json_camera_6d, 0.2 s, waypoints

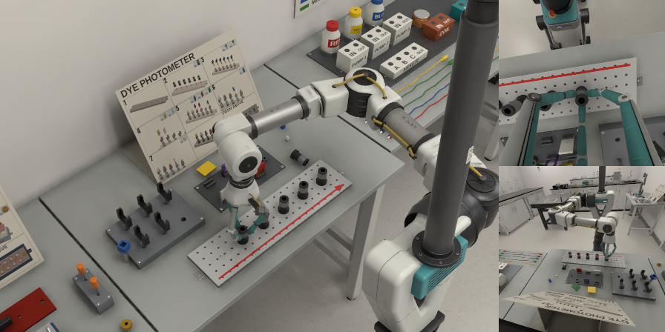R -18 169 1660, 0 67 74, -100 4 -3, 22, tips 0 -18 200, 15 8 200, -14 9 199. Base. Camera 1406, 0 -67 -75
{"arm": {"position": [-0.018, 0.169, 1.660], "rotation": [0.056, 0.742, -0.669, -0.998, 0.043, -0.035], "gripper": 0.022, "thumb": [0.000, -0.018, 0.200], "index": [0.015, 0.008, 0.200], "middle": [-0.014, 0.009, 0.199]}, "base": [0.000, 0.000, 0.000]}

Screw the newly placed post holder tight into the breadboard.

{"arm": {"position": [-0.018, 0.169, 1.660], "rotation": [-0.542, 0.631, -0.555, -0.840, -0.398, 0.368], "gripper": 0.005, "thumb": [0.000, -0.007, 0.196], "index": [0.002, 0.002, 0.195], "middle": [-0.001, 0.000, 0.195]}, "base": [0.000, 0.000, 0.000]}
